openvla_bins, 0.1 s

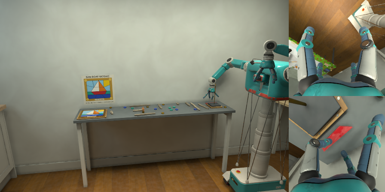R 794 23 2428, 2 96 27, -19 -26 95, 36, tips 0 -25 123, 93 0 111, 0 25 123, -96 0 109. L 777 -105 1305, 2 97 26, -12 -26 96, 126, tips 0 73 123, 73 0 123, 0 -73 123, -73 0 123. Base. Camera 738, -2 -97 -26

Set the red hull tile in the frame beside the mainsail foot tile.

128 128 128 128 128 128 73 128 128 128 128 128 128 128 128 128 128 128 128 128 128 128 128 128 128 255 128 128 128 128 128 128 128 128 128 128 128 128 121 128 128
